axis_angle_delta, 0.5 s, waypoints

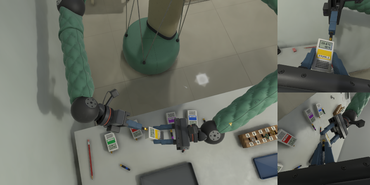R 763 485 208, -39 71 -59, -32 49 81, 7. L 735 559 163, 66 -73 -17, -75 -62 -24, 44. Camera 845 559 923, -25 -21 -95, -65 76 0

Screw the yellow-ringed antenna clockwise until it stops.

right position: 0.0 0.0 0.0; rotation: -0.38 0.71 -0.59 61.8; gripper: 0.0
left position: 0.0 0.0 0.0; rotation: 0.45 -0.30 -0.84 0.5; gripper: 3.4
